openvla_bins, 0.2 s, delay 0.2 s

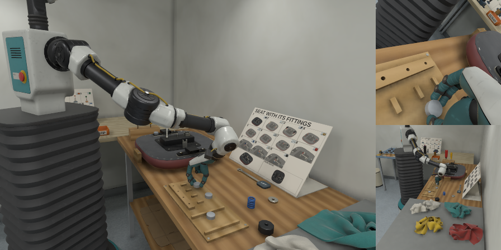R 39 228 933, -2 97 26, -84 -16 52, 21, tips 15 31 123, 24 67 125, 6 66 124, -10 40 60, -21 39 54. Base. Camera 473, 2 -97 -26

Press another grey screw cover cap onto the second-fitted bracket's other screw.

121 105 155 128 135 130 16 128 128 128 128 128 128 128 128 128 128 128 128 128 128 128 128 128 128
